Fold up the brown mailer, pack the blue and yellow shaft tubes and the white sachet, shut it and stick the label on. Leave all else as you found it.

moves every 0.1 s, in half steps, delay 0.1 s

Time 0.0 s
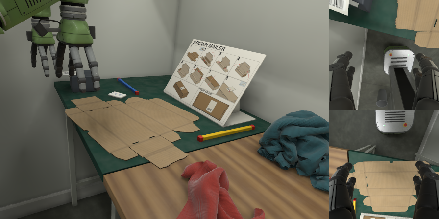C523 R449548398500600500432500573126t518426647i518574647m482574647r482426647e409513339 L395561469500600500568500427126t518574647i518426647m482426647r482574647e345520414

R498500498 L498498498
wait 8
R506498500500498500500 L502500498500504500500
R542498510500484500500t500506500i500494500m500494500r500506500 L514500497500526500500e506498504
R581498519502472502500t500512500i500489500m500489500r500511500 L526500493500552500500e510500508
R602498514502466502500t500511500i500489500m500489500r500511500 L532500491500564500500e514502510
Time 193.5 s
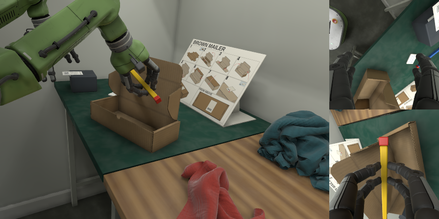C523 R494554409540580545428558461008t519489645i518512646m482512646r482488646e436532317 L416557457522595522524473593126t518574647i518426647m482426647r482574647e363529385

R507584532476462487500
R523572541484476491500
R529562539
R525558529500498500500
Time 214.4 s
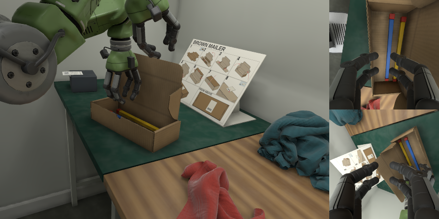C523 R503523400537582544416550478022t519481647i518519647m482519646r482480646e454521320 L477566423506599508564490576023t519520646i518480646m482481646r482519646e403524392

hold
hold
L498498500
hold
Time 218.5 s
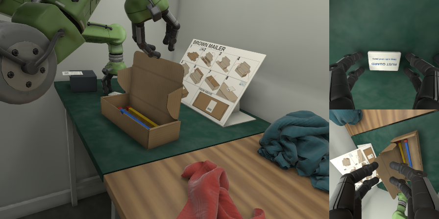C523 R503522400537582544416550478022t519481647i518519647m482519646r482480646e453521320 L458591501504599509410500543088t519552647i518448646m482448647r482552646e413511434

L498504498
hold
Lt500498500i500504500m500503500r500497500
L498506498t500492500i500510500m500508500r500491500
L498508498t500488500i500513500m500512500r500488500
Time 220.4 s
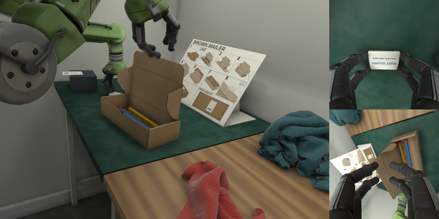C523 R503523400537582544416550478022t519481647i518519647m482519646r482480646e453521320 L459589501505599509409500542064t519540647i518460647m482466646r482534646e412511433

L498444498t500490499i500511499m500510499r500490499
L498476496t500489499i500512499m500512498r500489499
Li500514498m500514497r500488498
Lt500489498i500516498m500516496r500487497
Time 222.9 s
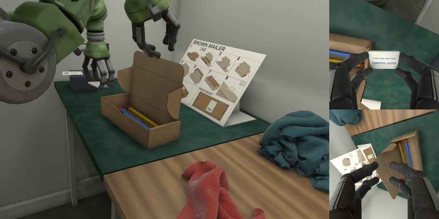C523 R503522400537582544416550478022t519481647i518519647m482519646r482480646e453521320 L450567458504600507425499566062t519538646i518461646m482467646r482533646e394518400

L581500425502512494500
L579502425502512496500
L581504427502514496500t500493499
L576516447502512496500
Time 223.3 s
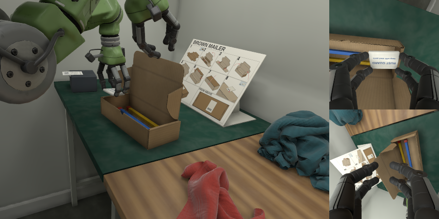C523 R503522400537582544416550478022t519481647i518519647m482519646r482480646e453521320 L468567443508599508431499572061t519538646i518461646m482467647r482533646e399518396

L569534480498508498500
L554548506496504502500i500509499m500509498
L535550517496502502500r500492498
L517544515498500502500
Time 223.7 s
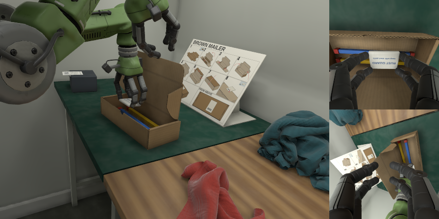C523 R503522400537582544416550478022t519481647i518519647m482519646r482480646e453521320 L482574437508599507436499577061t519538646i518461646m482467647r482533646e409518398

L506538510498500500500
L502534504498500500500
L502534502
L502526502500500502500
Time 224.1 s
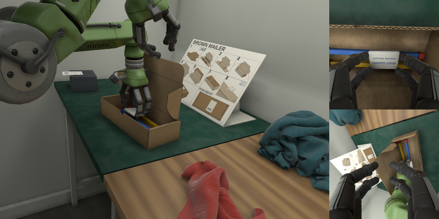C523 R503522400537582544416550478022t519481647i518519647m482519646r482480646e453521320 L485583439506600505436500577061t519538646i518461646m482467646r482533646e413519400

L500512502
Lt499491499i500511499m500511498r500490498
Li500513498m500512498r500489498
hold
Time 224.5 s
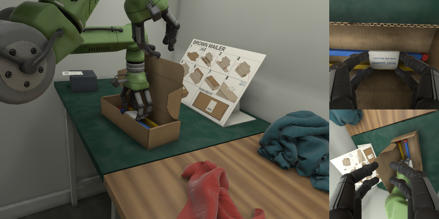C523 R503522400537582544416550478022t519481647i518519647m482519646r482480646e453521320 L486585439506600505436500577061t519538646i518461646m482467646r482533646e414519401

Lt500495499i500507499m500506499r500494499
Lt501500500i500499500m500500501r500500501
Lt500501500m500499500r500501500
Lt500502500i500498500m500498500r500502500
Lt500502500i500498500m500497500r500503500
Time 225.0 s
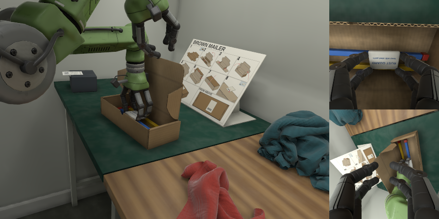C523 R503522400537582544416550478022t519481647i518519647m482519646r482480646e453521320 L486586439506600505436500577064t519540647i518459646m482467646r482533646e414519401

Lt500502500i500498500m500496500r500504500
Lt500507500i500492500m500486501r500515501
Lt500507500i500492500m500482501r500519501
Li500495500m500480501r500520501
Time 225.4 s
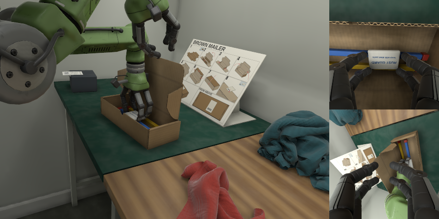C523 R503522400537582544416550478022t519481647i518519647m482519646r482480646e453521320 L486586439506600505436500577074t519545647i518455646m482462645r482540646e414519401

Li500499500m500489500r500507500
Lm500499500r500499500
Lm500504500r500496500
L498488498m500505500
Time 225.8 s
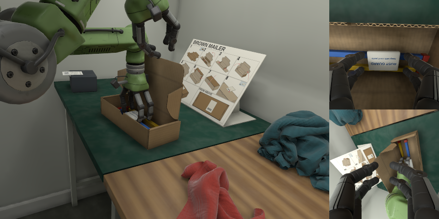C523 R503522400537582544416550478022t519481647i518519647m482519646r482480646e453521320 L486586439505600505436500577080t519548647i518452646m482448646r482551646e414520401

L498464498r500498500
L494442496
L482432487
L471430477
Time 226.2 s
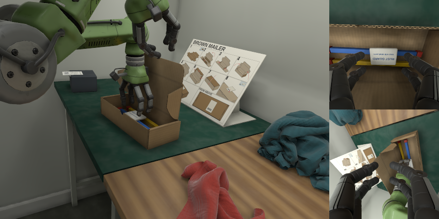C523 R503523400537582544416550478022t519481647i518519647m482519646r482480646e453521320 L485578439505600505436500577080t519548647i518452646m482452646r482548646e413518401

L459432467
L465448471
L481476483
L494494496
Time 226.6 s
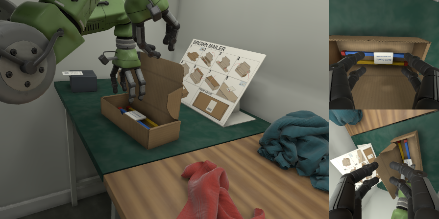C523 R503522400537582544416550478022t519481647i518519647m482519646r482480646e453521320 L478566433506600505436500577080t519548647i518452646m482452646r482548646e406515396

hold
hold
hold
R476534507486490505500 L472496507502526500500t500503500i500497500m500497500r500503500
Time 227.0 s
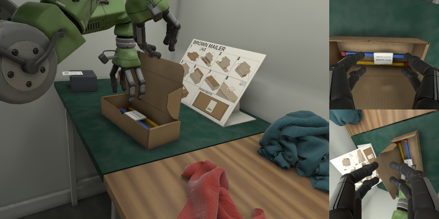C523 R503523400537582544416550478022t519481647i518519647m482519646r482480646e453521320 L478566433505600505436500577080t519548647i518452646m482452646r482548646e406514396

R455570520472480511500 L445494518504554500500t500509500i500491500m500491500r500509500
R447586526466474513500 L433492524504566502500t500514500i500486500m500486500r500514500
R447586528464474513500 L435492526504566504500t500517500i500483500m500483500r500517500
R449586526464474513500 L435494526504566504500t500518500i500482500m500482500r500518500
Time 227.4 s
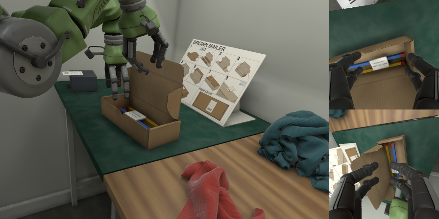C523 R494537404525592531418537457022t519481647i518519647m482519646r482480646e454520323 L468565437506600505469497595101t519559647i518442647m482442647r482558647e400517395

R455588524468476513500 L437494524504566502500t500511500i500487500m500487500r500513500
R467590521471482515500 L437496526504566502500
R481592517475488517500 L435498528502566504500t500502500
R496592512479492519500 L435500534498566504500t500501500
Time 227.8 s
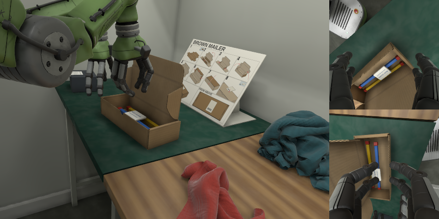C523 R486557409512599510423516438022t519481647i518519647m482519646r482480646e457519331 L454564443507600505517494598126t519573647i518426647m482426646r482574647e392520393

R506590508485498519500 L437502538496564504500
R508582504489500516500 L437504540496564504500
R506574502494500512500 L441504540496564504500
R504568500496500508500 L466506549496552504500
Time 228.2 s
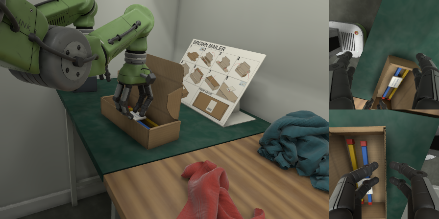C523 R486576411499600498424498436022t519481647i518519647m482519646r482480646e460522339 L441565451506600498561498579126t519574647i518426647m482426646r482574647e388522395

R502564498496502506500 L496508556498534504500
R500556498498502504500 L522508557500518502500
R500546498 L538508547
R500538498 L547504518
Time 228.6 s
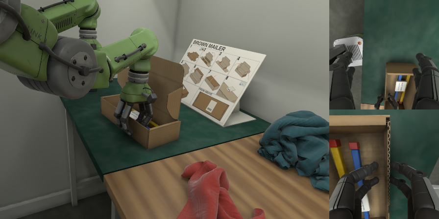C523 R486589411495600495423493436022t519481647i518519647m482519646r482480646e462526342 L441567462504600495577501564126t519574647i518426647m482426646r482574647e393522404

R500534498 L551500484
R496530494t500496501 L541498459
Rt499494503r500495503 L530500451
Rt499492503r500494503 L528500451
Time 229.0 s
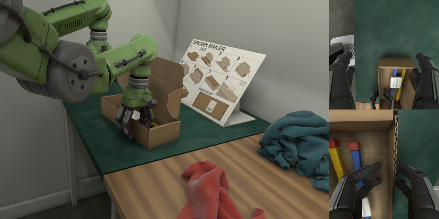C523 R487591412497600497423496436017t519486644i518519647m482519646r482485644e462528342 L450567459503600496577500564126t519574647i518426647m482426646r482574647e398521406

Rt499492504r500493504 L534500455
Rt499490504r500492504 L543500466
Rt499489505r500491505 L553502480
Rt499488505r500490505 L554500498
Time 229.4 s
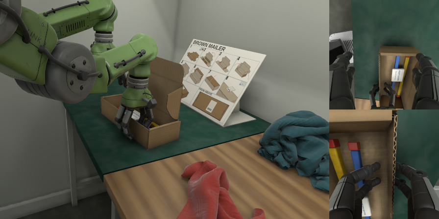C523 R487591412497600498423496437018t519485644i518519647m482519646r482485644e462528342 L458567450503600496577500564126t519574647i518426647m482426646r482574647e399521402

Rt499488505r500489505 L548500510500500500500
Rt499487505 L530498511r500502499
Rt499487505r500488505 Lr500503498
Rt499486505 Lr500506497
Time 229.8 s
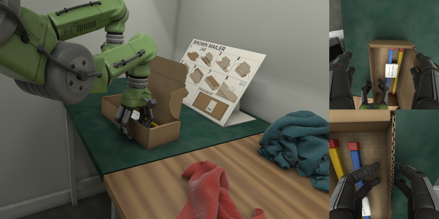C523 R487591411497600498423496437019t519484645i518519647m482519646r482484645e462528341 L465567451503600496577500564126t519574647i518426647m482426646r482569648e405519405

Rt498485505r500487505 Lr500507497
Rt498485505r500487505 Lr500508497
Rt498484505r500486505
Rr500486504 Lr500508497
Rt499484504 Lr500508497
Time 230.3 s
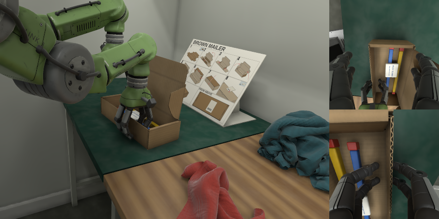C523 R487591411497600498423496437020t518483646i518519647m482519646r482483646e461528341 L465567451503600496577500564126t519574647i518426647m482426646r482571647e405519405

Rt499484504r500485504 Lr500509497
Rt499483504
R498530494496498506500r500485504 Lr500509496
Rr500485504
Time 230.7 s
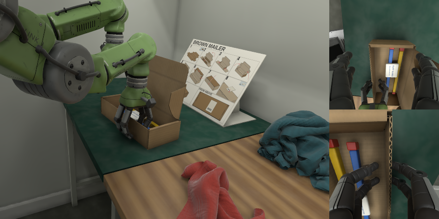C523 R487591411497600498423496437021t518482646i518519647m482519646r482482646e461528341 L465567451503600496577500564126t519574647i518426647m482426646r482573648e405519405

Rr500485504 Lr500509496
Rr500485504 L502502502r500509496
L490504492
Rt499485504 L479506479
Rr500484504 L467506467
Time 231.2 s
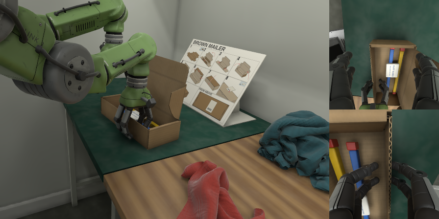C523 R487591411497600498423496436022t518481646i518519647m482519646r482481646e461528341 L464567450504600496577500564126t519574647i518426647m482426646r482576646e404520405

L461506461
Rt499485503 L455506458r500501500
L453506462r500498501
Rt499486503r500484504 L451502476r500494503
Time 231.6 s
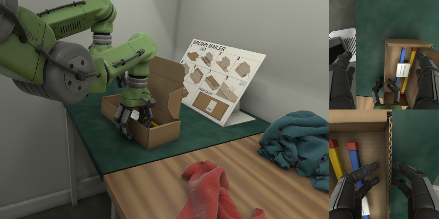C523 R487591411497600498423496436022t518481646i518519647m482519646r482481646e461528341 L456568441504600497577499564126t519574647i518426647m482426646r482581643e395522397

Rr500484504 L450500490r500493503
L468500499
Rt499487504
hold
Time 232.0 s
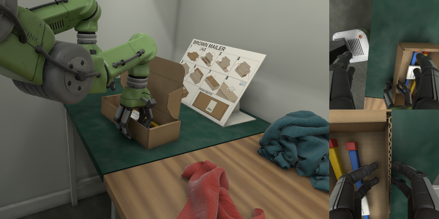C523 R486591411497600498423496436023t518481646i518519647m482519646r482481646e461528341 L446567438504600497577499564126t519574647i518426647m482426646r482575646e387523391

Rt499488504
Rr500484505
Rt499488504
Rr500483505 L504502504
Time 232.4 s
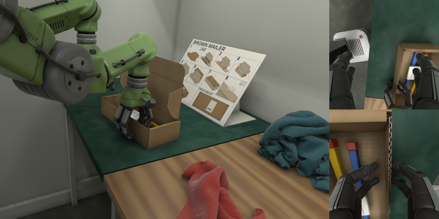C523 R487591411497600498423496436022t518481646i518519647m482519646r482481646e461528341 L446567438504600496577500564126t519574647i518426647m482426646r482574647e388523391

Rt499489504 L506504506
L506506508
hold
hold
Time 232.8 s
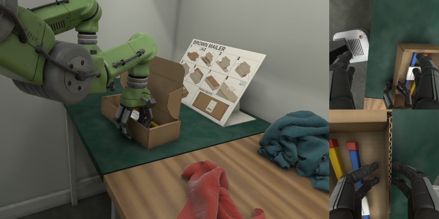C523 R487591411497600498423496436022t518481646i518519647m482519646r482481646e461528341 L446568438504600496577500564126t519574647i518426647m482426647r482574647e388523392

Rr500482505
Rt500491504i500499500r500485505
R498508496t500498501i500498499m500499500r500497501 L499498526492500496500
R498476496t500508498i500486495m500487496r500513496 L494490562482500491500
R502444498t500520492i500475489m500475490r500527488 L493486588475500485500
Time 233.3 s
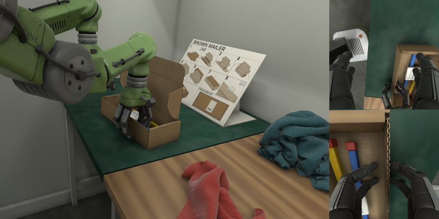C523 R486590410496600497423495436023t518479648i518518646m482519646r482479648e461528341 L446567442506600492577501564126t519574647i518426647m482426646r482574647e389523393

R502418500t500522490i500473487m500473487r500531485 L495486594473500483500
R498410498t500512495i500484493m500484493r500517492 L505498584473500479500
R494408496t500491504i500512506m500512505r500490504 L523514571475500477500
R490406492t500490504i500515506m500515506r500489504 L544528558479498475500
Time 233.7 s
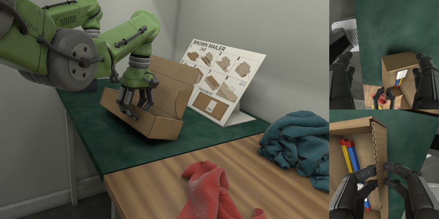C523 R487574411495600496423494436000t518491644i518505642m482506642r482491644e462523341 L447566460518594471577504563126t519574647i518426647m482426646r482574647e395517410

R486404488t500490503i500517506m500517506r500489503 L560540544483498475500
R496404502508500492500t500496501i500509503m500507502r500494502 L549534526491498482500
R515410531521500479500t500501500i500500499m500499500r500500501 L524516509498498490500
R526414551527500473500t500503499i500496499m500496499r500503499
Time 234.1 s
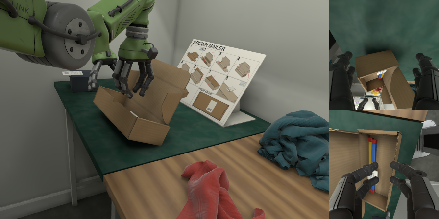C523 R486554411499600501423500436024t518481647i518521648m482520648r482480648e461514341 L458573469531586460577501563126t519574647i518426647m482426647r482574647e401516425

R532418559529500473500r500504499 L500500494
R538422565521500479500
R542430570510500486500
R545436578498500496500i500499500
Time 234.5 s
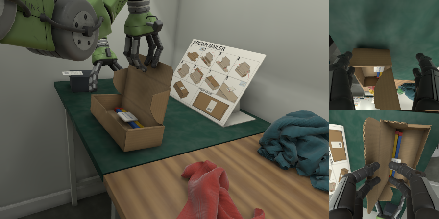C523 R494537425516597517425524438017t518484646i518517647m482517647r482484647e462512347 L458573468532587462577500564126t519574647i518426647m482426647r482574647e400517425

R547444582488502506500
R536456559488502508500e537420577 Le502502502
R517476525
hold
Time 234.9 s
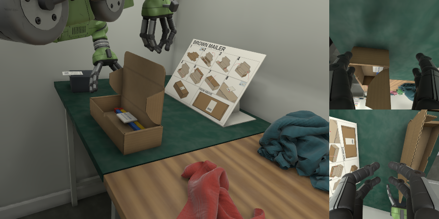C523 R502527440514599510424517437016t518484646i518516647m482517647r482484647e469496365 L458573469532587462577500564126t519574647i518426647m482426647r482574647e400517425

hold
R498498492502500500500
hold
hold
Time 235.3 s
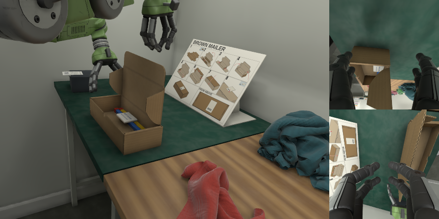C523 R502527439514598511424518437016t518484646i518516647m482517647r482484647e469495365 L458573468532587462577500564126t519574647i518426647m482426647r482574647e400517424

R502502498 L498500496
hold
hold
hold
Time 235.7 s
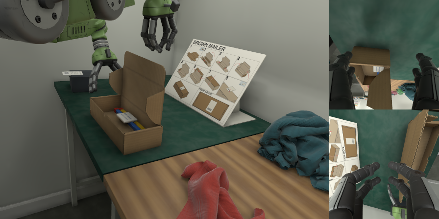C523 R502527439514598511424518437016t518484646i518516647m482517647r482484647e469496365 L458573468532587462577500564126t519574647i518426647m482426647r482574647e400517424

hold
R485500483500504500500 L486498490500506500500
R471500471500508500500 L475498479500514500500
R461498465500510500500 L467498473500516500500
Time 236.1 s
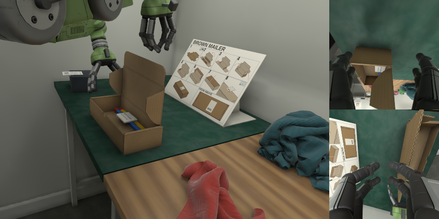C523 R500528437514598511423518439016t518484646i518516647m482517647r482484647e469496364 L456573467531587461579500562126t519574647i518426647m482426647r482574647e400517424

R461496463500510500500 L467498475500514500500
R463500463500510502500 L479498483
R465500467500510502500 L494498494500504502500
R479500479
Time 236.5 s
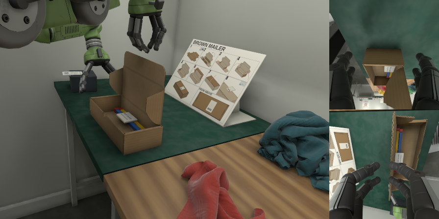C523 R492527430515598511419518445016t518484646i518516647m482517647r482484647e464498357 L450573463528587459583499555126t519574647i518426647m482426647r482574647e397518420

R494500492498502500500
R500500498 L500500498
hold
hold
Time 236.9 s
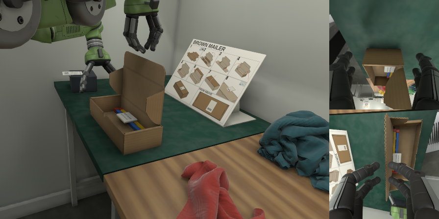C523 R491527429515598510418518446016t518484646i518516647m482517647r482484647e463499355 L451573463527587458584500555126t519574647i518426647m482426647r482574647e398518421

hold
R498498496 L498496496
R498498496 L498496496
hold
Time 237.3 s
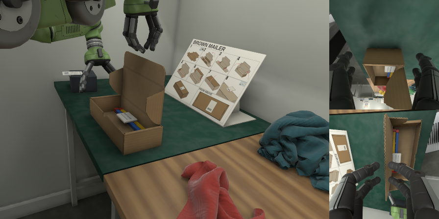C523 R490527428515598509418518446016t518484646i518516647m482517647r482484647e463498355 L450573463527587458584500555126t519574647i518426647m482426647r482574647e397518420

hold
R498520498504500494500 L506514486
R498540496508500488500 L515530473
R498544494506500490500 L517538467
R498532496 L519536469
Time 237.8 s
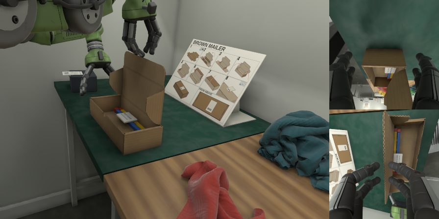C523 R490531429519597512418522447016t518484646i518516647m482517647r482484647e461503353 L452576460527587458584500555126t519574647i518426647m482426647r482574647e397520419

R500518498 L519536471
R500508498 L517532473
R500500498 L509520482
L502506492
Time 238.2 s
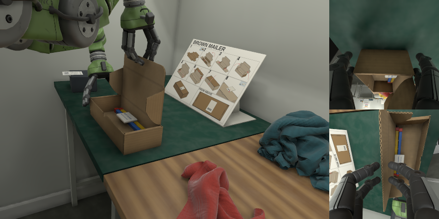C523 R490536428520597513419524447016t518484646i518516647m482517647r482484647e461507352 L456584454527587458584500555126t519574647i518426647m482426647r482574647e398524415

L500498496500500498500
hold
hold
hold
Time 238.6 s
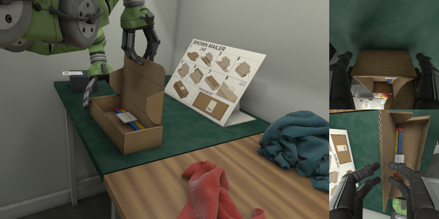C523 R490536428520597513419524447016t518484646i518516647m482517647r482484647e461507352 L456585454527587458584500555126t519574647i518426647m482426646r482574647e398524415

L500500498
R502500498 Lr500499500
hold
R500498498
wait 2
Rt500504500i500494500m500494500r500506500 Lt500495500i500506500r500494500
Lt500489500i500511500r500489500
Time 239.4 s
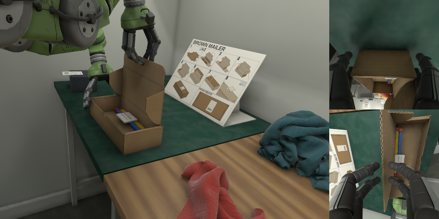C523 R490536428520597513419524447016t518484646i518516647m482517647r482484647e461507352 L456585454527587458584500555126t519574647i518426647m482426646r482574646e398524415

Rt500504501i500494500r500506500 Lt500489499i500511499r500496500
Rt500504500i500494499m500494499r500506499 Lt500494500i500501500m500503501
Rt500505500i500494500m500494500r500506500 Lt500499502i500506503m500513504r500490503
Rt500506500i500494500r500505500 Lt500490504i500521505m500529506r500473505
